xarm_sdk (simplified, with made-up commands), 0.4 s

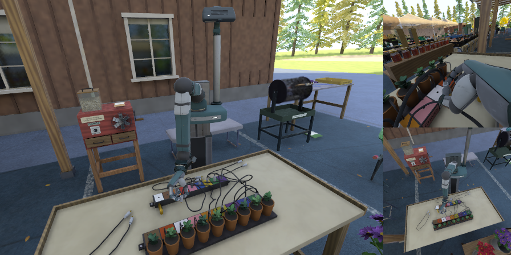R 658 -168 106, 71 30 -64, 46 -88 10, 2, tips 18 34 106, 20 58 107, 6 44 63. Base. Camera 1317 -181 712, -93 10 -37, 13 99 -5
arm.set_servo_cartesian([657.6, -168.2, 106.1, 170.9, -50.0, 34.6])
arm.set_gripper_position(18)
arm.move_thumb(18.0, 34.0, 105.9)
arm.move_index(19.9, 57.6, 107.3)
arm.move_middle(6.2, 44.3, 62.8)
base.move(0.0, 0.0, 0.0)

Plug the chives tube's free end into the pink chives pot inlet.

arm.set_servo_cartesian([707.4, -115.9, 71.9, 175.1, -53.7, 34.5])
arm.set_gripper_position(0)
arm.move_thumb(19.0, 44.0, 100.9)
arm.move_index(20.7, 47.9, 102.1)
arm.move_middle(6.2, 45.3, 62.8)
base.move(0.1, 0.0, 0.0)
